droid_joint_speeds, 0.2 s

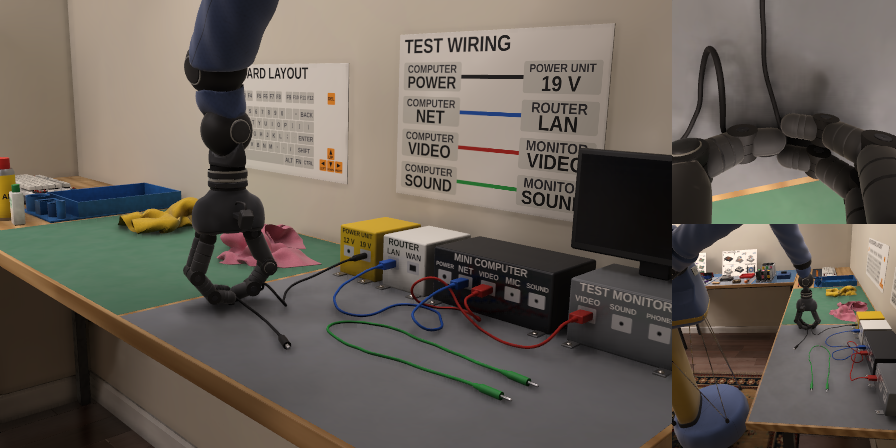R joints -58 143 34 115 -49 9 18, 691 -295 8, 0 0 -100, -77 63 0, 0, tips 0 -10 158, 15 7 160, -15 5 160. Torso joints 657. Base. Camera -180 -905 345, 88 43 -20, 44 -90 1

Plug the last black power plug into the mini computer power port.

[0.00, 0.00, 0.00, 0.00, 0.00, 0.00, 0.00, 1.00, 0.000, -0.013, 0.006, 0.000, 0.017, 0.006, 0.000, 0.015, 0.008, 0.000, 0.000, 0.000, 0.00]
